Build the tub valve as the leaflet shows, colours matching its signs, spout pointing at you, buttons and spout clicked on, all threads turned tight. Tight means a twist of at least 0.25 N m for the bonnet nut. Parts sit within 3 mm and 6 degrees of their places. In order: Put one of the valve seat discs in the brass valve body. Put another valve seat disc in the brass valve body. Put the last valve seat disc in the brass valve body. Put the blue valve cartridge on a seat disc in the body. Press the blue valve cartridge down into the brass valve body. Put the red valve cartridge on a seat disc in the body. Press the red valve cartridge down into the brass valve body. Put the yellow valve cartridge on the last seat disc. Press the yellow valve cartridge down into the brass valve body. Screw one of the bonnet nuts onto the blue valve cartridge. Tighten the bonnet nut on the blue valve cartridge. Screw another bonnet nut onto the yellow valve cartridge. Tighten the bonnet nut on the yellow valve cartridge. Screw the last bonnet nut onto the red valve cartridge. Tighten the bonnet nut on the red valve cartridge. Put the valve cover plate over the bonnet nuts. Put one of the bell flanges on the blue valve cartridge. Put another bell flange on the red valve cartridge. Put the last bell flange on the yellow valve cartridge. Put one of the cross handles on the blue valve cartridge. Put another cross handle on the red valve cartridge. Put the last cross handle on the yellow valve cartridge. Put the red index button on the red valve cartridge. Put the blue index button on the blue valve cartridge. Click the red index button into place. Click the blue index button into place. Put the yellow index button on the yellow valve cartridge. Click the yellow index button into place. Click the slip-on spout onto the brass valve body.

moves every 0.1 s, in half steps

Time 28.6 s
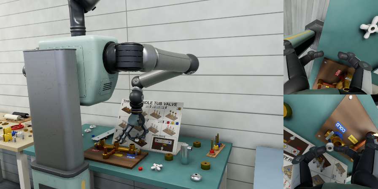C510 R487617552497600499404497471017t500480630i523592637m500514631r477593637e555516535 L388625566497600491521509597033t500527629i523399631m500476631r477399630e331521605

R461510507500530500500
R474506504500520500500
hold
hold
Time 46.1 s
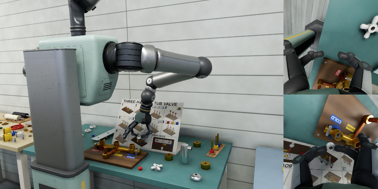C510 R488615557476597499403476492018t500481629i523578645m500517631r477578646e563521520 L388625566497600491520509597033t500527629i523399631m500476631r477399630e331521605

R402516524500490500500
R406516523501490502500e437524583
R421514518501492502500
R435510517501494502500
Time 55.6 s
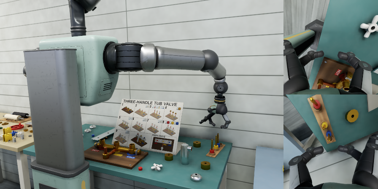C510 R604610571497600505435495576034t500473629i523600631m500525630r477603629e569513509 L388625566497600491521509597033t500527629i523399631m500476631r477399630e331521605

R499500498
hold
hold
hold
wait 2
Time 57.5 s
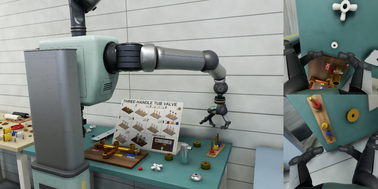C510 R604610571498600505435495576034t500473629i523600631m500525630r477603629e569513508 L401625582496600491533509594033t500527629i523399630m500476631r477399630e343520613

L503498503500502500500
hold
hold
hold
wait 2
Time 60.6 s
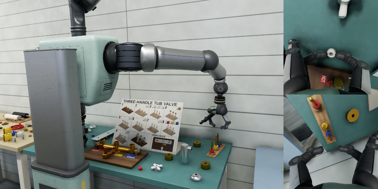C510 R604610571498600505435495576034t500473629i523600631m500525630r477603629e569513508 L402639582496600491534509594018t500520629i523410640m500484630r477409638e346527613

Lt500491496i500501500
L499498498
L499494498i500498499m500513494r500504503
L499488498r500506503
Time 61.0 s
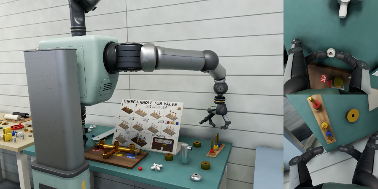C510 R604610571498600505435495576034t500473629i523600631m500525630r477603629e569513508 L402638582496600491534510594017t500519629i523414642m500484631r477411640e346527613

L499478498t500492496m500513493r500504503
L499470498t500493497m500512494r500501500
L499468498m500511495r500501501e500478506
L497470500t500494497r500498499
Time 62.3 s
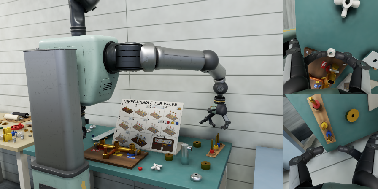C510 R604610571498600505435495576034t500473629i523600631m500525630r477603629e569513508 L404624582498599490521510597017t500520629i523411640m500484631r477413641e344520613

L543466492496468498500
L547472491497468500500
L552480489496468501500
L555484490494468500500
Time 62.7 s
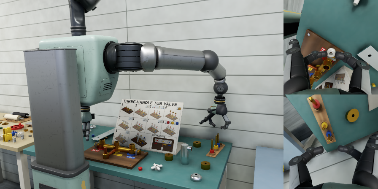C510 R604610571498600505435495576034t500473629i523600631m500525630r477603629e569513508 L415618580501599487497513599017t500520629i523411640m500484631r477413641e352519617

L555490490496468498500
R496498498 L555492487497466500500e553502515
L555496487496466501500m500509495
L553498491496470501500
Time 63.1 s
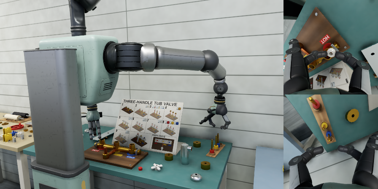C510 R604610571498600505435495576034t500473629i523600631m500525630r477603629e569513508 L427617578505599485472515595017t500520629i523411640m500484631r477413641e362520620

L547498491496474498500
L536498493497478500500
L519498494499486498500
hold
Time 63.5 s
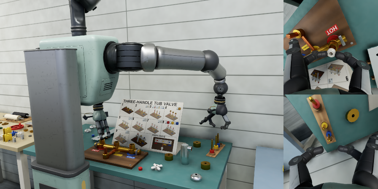C510 R604610571498600505435495576034t500473629i523600631m500525630r477603629e569513508 L436617577507598484457517589017t500520629i523411640m500484631r477413641e369522621

hold
L497500500
hold
hold
hold
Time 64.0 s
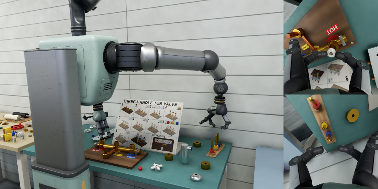C510 R604610571498600505435495576034t500473629i523600631m500525630r477603629e569513508 L436617577508598484457518589017t500520629i523411640m500484631r477413641e369522621

R497514497 L500510500
R497532497 L500522500503500500500
R497548497 L500524500
R497556497 L500518500
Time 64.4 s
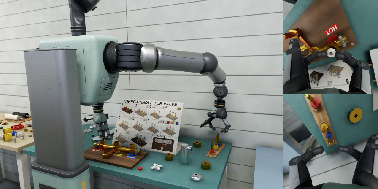C510 R604617571497600505435495576034t500473629i523600631m500525630r477603629e568516510 L436621577507599485458516589017t500520629i523411640m500484631r477413641e370524620

R497558497 L497508500
R499558498 L496504498
R499550498 L497504500
R496540498t500502500i500502498m500498500 L499506498
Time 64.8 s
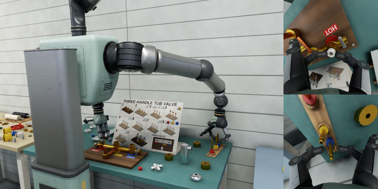C510 R605630571497600505435495576034t500473629i523600631m500525630r477603629e565524515 L436622577507599485458516589017t500520629i523411640m500484631r477413641e370525620

R496528498t500505500m500495500 L499506498
R497518497 L499504498
R499508498t500504500i500503497m500495500 L497502500
Rt500503500m500495500 Lm500511493
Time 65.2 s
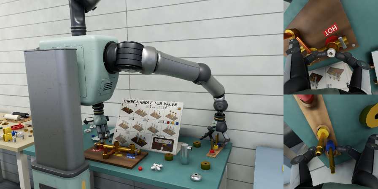C510 R605634571497600505435495576025t500477629i523599632m500520630r477603629e563527517 L436623577507599485458516589018t500519629i523411640m500484631r477413641e370526620

Rm500495500 Lt500494498m500512493
R496496498t500503500m500497500
Rt500499500m500499500 Lt500493498m500513492
Rt500502498i500502498m500495497r500499501
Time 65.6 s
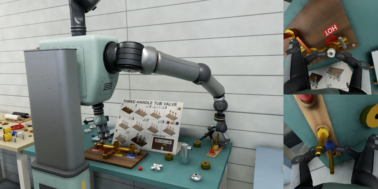C510 R605634571498600505435495576021t500479629i523599632m500517631r477603629e564527517 L436623577507599485458516589018t500519629i523411640m500484631r477413641e370526620

Rt500505497i500499500m500490495r500496503
Rt500508496i500496503m500487493r500493506
Ri500495504m500489494r500494505
Rt500509496i500496503m500488494r500494505
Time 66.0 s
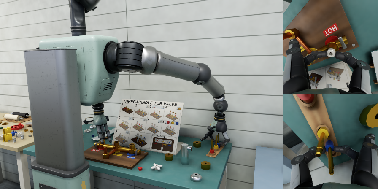C510 R605635571498600505435495576018t500479628i523593638m500515630r477597634e564527517 L436623577507599486458516589018t500519629i523411640m500484631r477413641e370526620

Ri500497502r500494505
Rr500494505
Rm500488494
Rt500507497i500501499
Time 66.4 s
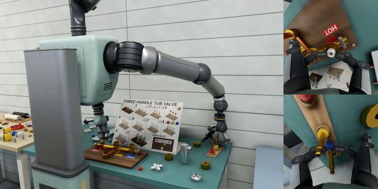C510 R605635571498600505435495576018t500480628i523587641m500515630r477590639e564527517 L436623577507599486458516589018t500519629i523411640m500484631r477413641e370526620

R497490500m500489495
R497482500e503486503
R496474498t500506497i500503498m500490495r500501499
R497466497
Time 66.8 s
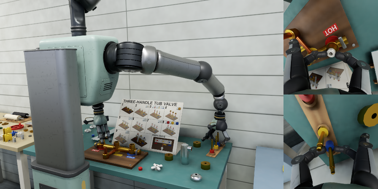C510 R605632571498600505435495576018t500480629i523585643m500515630r477587641e565524515 L436623577507599486458516589018t500519629i523411640m500484631r477413641e370526620

R497462497t500505498m500491496
R496466498m500492496
R494478500
hold
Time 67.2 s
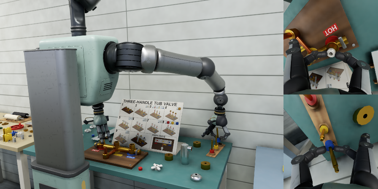C510 R605626571498600505435495576018t500480629i523585642m500515630r477585643e567520513 L436623577507599486458516589017t500519629i523411640m500484631r477413641e370526620

R497496500
Rm500493497
Rt500504498
hold
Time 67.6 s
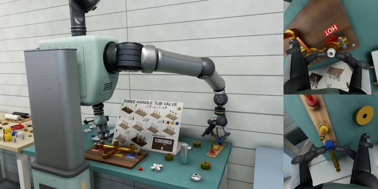C510 R605625571498600505435495576018t500480629i523585642m500515631r477585643e567520513 L436623577507599486458516589017t500519629i523411640m500484631r477413641e370526620

hold
R496496498
Rm500494497
Rt500503499
hold
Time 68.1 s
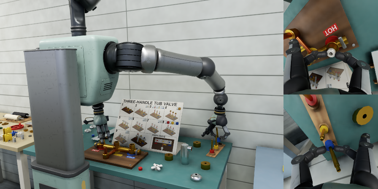C510 R604625571498600505435495576018t500480629i523586642m500515631r477585643e567520513 L436623577507599486458516589017t500519629i523411640m500484631r477413641e370526620

Ri500504497r500505497
R497486500 Lt500497499m500507496r500499499
R497464500 Lt500501500m500501500r500499500
R495440497500496500500 Lm500499500
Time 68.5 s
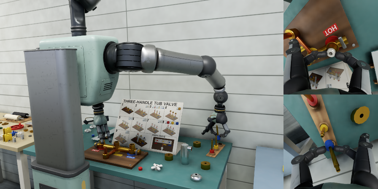C510 R604621571498600505435495576018t500480629i523585643m500515631r477589640e567518512 L436623577507599485458516589018t500519628i523411640m500484631r477414642e370526620

R493422492498488501500i500506496m500495497r500502499 Lr500499499
R485420476498480501500 Lt500502501m500499500
R471432451498470501500 Lt500503501m500498500r500501501
R458454428497464503500 L497490500500498500500t500507501m500495500
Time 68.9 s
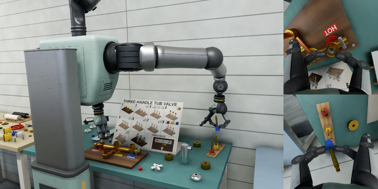C510 R601606564496600504422495563018t500480629i523587641m500515631r477589640e571510501 L436623577507599485457516589020t500520628i523411640m500482631r477413641e370526620

R448482418497462503500e511478419 L497472503500496500500t500510502i500494495m500493500r500492494
R433498426498462504500 L493462522501492502500t500506501i500491493r500489492
R416504443498462504500 L484462551503486503500t500502500i500493495r500491493e471460504
R406506465498462504500 L478470575504482505500i500493495r500493495e463462500
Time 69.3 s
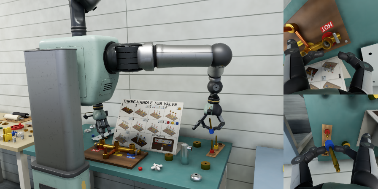C510 R586606549493600501408494538018t500480629i523587641m500515631r477589640e574507484 L434616585507599487450514585033t500527629i523407637m500476631r477406637e366520621

R397506478497462503500 L471478594505478506500t500499500i500490492e458466497
R393504487498462504500 L469484601505476506500t500499500i500493494r500496497e461472494
R396502493498462504500 L472488601505476506500r500496497e466478495
R395504495498462504500 L473488603505476506500i500497497r500496496e475480495
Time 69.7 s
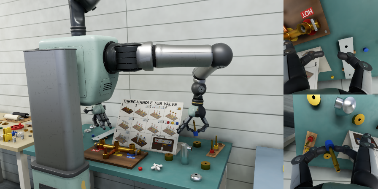C510 R563607546491600497401492510018t500480629i523587641m500515631r477589640e574507481 L428612607504600492435509576032t500526629i523400632m500476631r477402634e357514619

R395504501500462506500 L476488603507476505500r500496496
R396502505500462506500 L483486605507476505500i500496496
R396502505500462506500 L488486603507476505500r500495495
R393502508500462506500 L497484598508478506500i500497498
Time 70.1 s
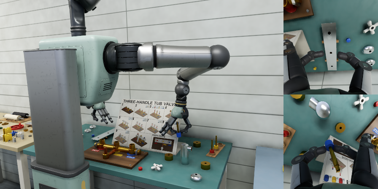C510 R541608547489599494402488482018t500480629i523587641m500515631r477589640e573508488 L424609629502600496422504563032t500526629i523400632m500476631r477403634e355511619

R394502510500462506500 L507484584507480505500
R394504510500462506500e489508576 L513482570507484502500i500497497
R399504508500464506500e484506580 L515484551505488503500
R396504508500464506500e480512581 L512488529504492502500i500499499
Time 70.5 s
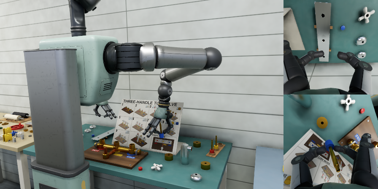C510 R518609549488599490412485456018t500480629i523587641m500515631r477589640e571510503 L427606643500600500416500554032t500526629i523397629m500476631r477403634e361509621

R397506507501464507500e473514585 L504496510503496500500
R396506508501462507500
R397508510501462507500
R402512509501464507500 L499498498
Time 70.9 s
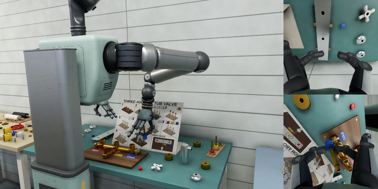C510 R496611551487598486429481432018t500480629i523587641m500515631r477589640e564514522 L427606644500600501415499553032t500526629i523397629m500476631r477402634e362509621

R412516508502468506500
R426518506502472506500
R447522503501478504500
R472520501500486503500
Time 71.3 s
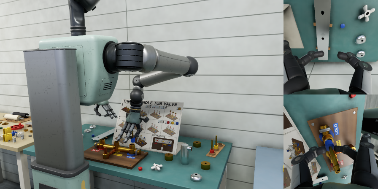C510 R482616553486598484444479420018t500480629i523587641m500515631r477589640e554519535 L427606644500600501415499553032t500526629i523397629m500476631r477402634e362509621

R489508499
L502498496
hold
hold
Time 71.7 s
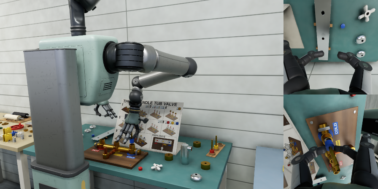C510 R481616553486598484445479419018t500480629i523587641m500515631r477589640e553520537 L427606644500600501415499553032t500526629i523397629m500476631r477402634e362509621

hold
R500500497
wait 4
Lt500502503i500501502m500498502r500496497
Lt500512511i500508507m500488510r500503502
Lt500530517i500518513m500470516r500511507
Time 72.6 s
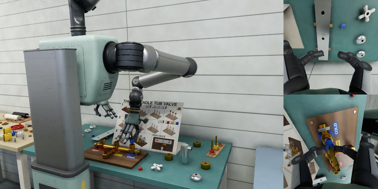C510 R481616553486598484445479419018t500480629i523587641m500515631r477589640e553520536 L427606644500600501415499553039t500529633i523399630m500472634r477402633e362509621

Lt500541514i500524515m500462514r500520512
Lt500534507i500517510m500468506r500520511
Lt500524500r500514507
Lt500512498i500500499m500489499
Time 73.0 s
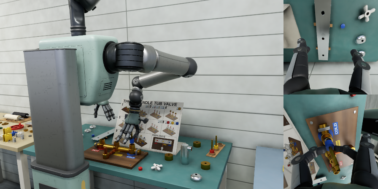C510 R481616553486598484445479419018t500480629i523587641m500515631r477589640e553520536 L427606644500600501415499553119t500570647i523426648m500433648r477423646e362509621

Lt500506498i500497497
Li500496497m500496499
R500500497 Li500495496
R502506499501500502500
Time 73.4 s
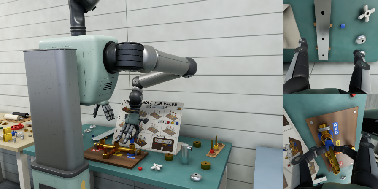C510 R481617553486598484445479419018t500480629i523587641m500515631r477589640e553520536 L427606644500600501415499553126t500575645i523426649m500426647r477425647e362509621

R502508499 Li500496497
R500506497 Li500501499
R499504498
R499504498 L500498497
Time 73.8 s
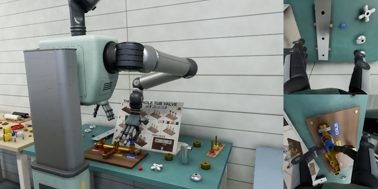C510 R481618553485598484445479419018t500480629i523587641m500515631r477589640e553521536 L427606644500600501415499553126t500576645i523426646m500426647r477425647e362509621

R500506497
R500506497
hold
hold
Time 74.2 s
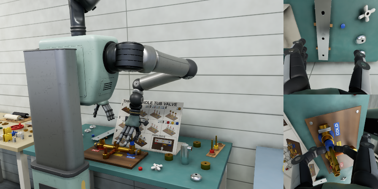C510 R481620553485598484445479419018t500480629i523587641m500515631r477589640e553522536 L427606644500600501415499553126t500576645i523427646m500426647r477425647e362509621

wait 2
R500500497
R503500497
hold
Ri500503498m500493496
Ri500502499r500501499
hold
Rt500502499i500501499m500494497r500501500
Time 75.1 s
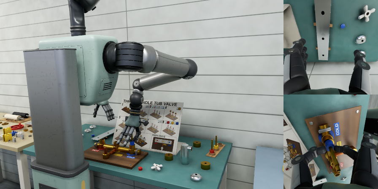C510 R481620553485598484445479419018t500480629i523589640m500515631r477587642e553522536 L427606644500600501415499553126t500576645i523427646m500426647r477425647e362509621

Rt500501500i500499500m500498499r500502499
Rt500499500i500499501m500501500
Ri500498502
Rt500498500i500497502m500501500
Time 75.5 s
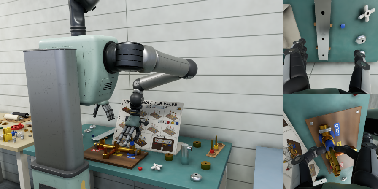C510 R482620553485598484445479419019t500479629i523588641m500516631r477589640e553522536 L427606644500600501415499553126t500576645i523427646m500426647r477425647e362509621

R500500497i500499500m500502500
Rt500496500m500504500
Rt500494500i500507496m500509500r500504497
Rt500491500i500513492m500511500r500507495
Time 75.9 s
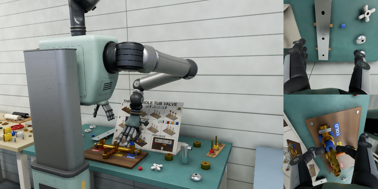C510 R482620553485598484445479419029t500475629i523585643m500522631r477591639e553522535 L427606644500600501415499553126t500576645i523427646m500426647r477425647e362509621

Rt500491501i500517488m500510500r500507495
Rt500494501i500512491r500507494
Rt500497500i500509493r500505495
R500500497502500499500i500505496
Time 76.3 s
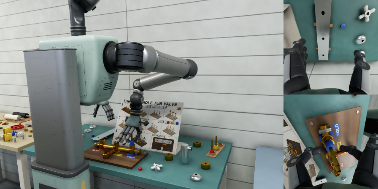C510 R482620553485598484445479419044t500468629i523600632m500530631r477596635e553522535 L427606644500600501415499553126t500576645i523427646m500426647r477425647e362509621

R500502497511500491500
R500506497517500483500i500502498r500505496e484496522
R499506496520500480500
R500508497521500482500r500503497e475490532
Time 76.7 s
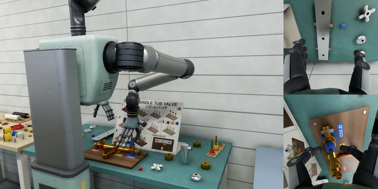C510 R482621553497600497443495418044t500468629i523602630m500530631r477599633e550522539 L427606644500600501415499553126t500576645i523427646m500426647r477425647e362509621

R500512497514500488500r500504496e478496524
R502518499e491506508
R502522499r500504497
R503522497
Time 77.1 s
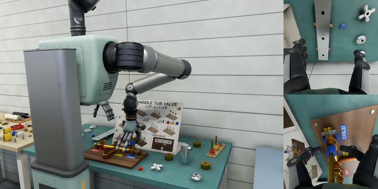C510 R482625553500600501443501418044t500468629i523602629m500530631r477603629e547523542 L427606644500600501415499553126t500576645i523427646m500426647r477425647e362509621

R500520497
R500520497
R502526496
R502526496 L502498499
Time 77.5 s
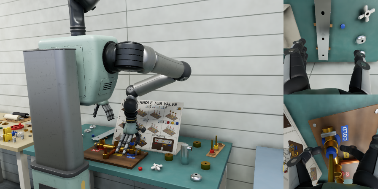C510 R482628553500600501443501418044t500468629i523602629m500530631r477603629e547525542 L427606644500600501415499553126t500576645i523427646m500426647r477425647e363509621

R502524496
R502524496
hold
R503524495
hold
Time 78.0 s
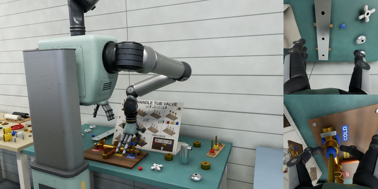C510 R482628554500600501444501417044t500468629i523602629m500530631r477603629e547525541 L427606644500600501415499553126t500576645i523427646m500426647r477425647e363509621

hold
R503502495
R503478495
R500446497
